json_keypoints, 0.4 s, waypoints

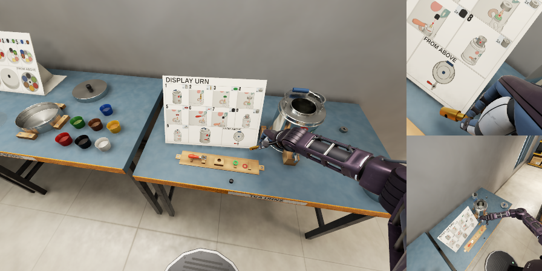R 583 -161 76, -1 19 -98, 99 13 1, 0, tips 16 32 104, 14 46 106, 5 38 52, -9 36 47, -18 36 42. Base. Camera 127 9 673, 62 10 -78, 15 -99 0
{"arm": {"points": [584.1, -183.5, 194.2, 572.9, -162.6, 76.2, 592.7, -159.9, 76.5], "thumb": [15.9, 32.0, 104.1], "index": [13.7, 46.5, 105.5], "middle": [5.4, 38.2, 52.5], "ring": [-8.8, 36.0, 46.7], "little": [-18.4, 35.5, 42.3]}, "base": [0.0, 0.0, 0.000]}

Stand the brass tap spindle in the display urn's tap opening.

{"arm": {"points": [570.6, -190.6, 213.4, 570.0, -184.9, 93.1, 588.7, -177.7, 95.0], "thumb": [15.1, 51.0, 96.1], "index": [17.3, 26.5, 96.2], "middle": [5.4, 38.2, 52.3], "ring": [-8.9, 36.2, 46.4], "little": [-18.1, 35.5, 42.3]}}
